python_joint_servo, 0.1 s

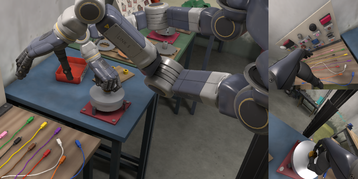R joints 34 74 -91 56 103 -106 -134, 466 -227 90, 0 1 -100, -93 37 0, 11, tips 19 29 106, 18 64 108, 6 44 63, -10 42 56, -22 42 51. L joints -44 74 40 81 -48 -98 -12, 590 67 337, 0 0 -100, -100 0 0, 96, tips 15 12 123, 21 -106 124, 4 -106 125, -13 -107 122, -28 -104 102. Torso joints 627. Base. Camera 351 742 803, 1 -81 -58, -99 -8 9
right.servo_j([0.595, 1.292, -1.589, 0.970, 1.806, -1.857, -2.341])
right.gripper.move(0.011)
right.move_thumb(0.019, 0.029, 0.106)
right.move_index(0.018, 0.064, 0.108)
right.move_middle(0.006, 0.044, 0.063)
right.move_ring(-0.010, 0.042, 0.056)
right.move_little(-0.022, 0.042, 0.051)
left.servo_j([-0.761, 1.296, 0.694, 1.415, -0.836, -1.704, -0.217])
left.gripper.move(0.096)
left.move_thumb(0.015, 0.012, 0.123)
left.move_index(0.021, -0.106, 0.124)
left.move_middle(0.004, -0.106, 0.125)
left.move_ring(-0.013, -0.107, 0.122)
left.move_little(-0.028, -0.104, 0.102)
torso.move(0.627)
base.move(0.000, 0.000, 0.000)

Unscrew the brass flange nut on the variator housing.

right.servo_j([0.581, 1.292, -1.593, 0.960, 1.799, -1.865, -2.356])
right.gripper.move(0.016)
right.move_thumb(0.018, 0.026, 0.107)
right.move_index(0.017, 0.068, 0.108)
right.move_ring(-0.010, 0.041, 0.056)
right.move_little(-0.021, 0.041, 0.052)
left.servo_j([-0.761, 1.297, 0.694, 1.415, -0.837, -1.705, -0.217])
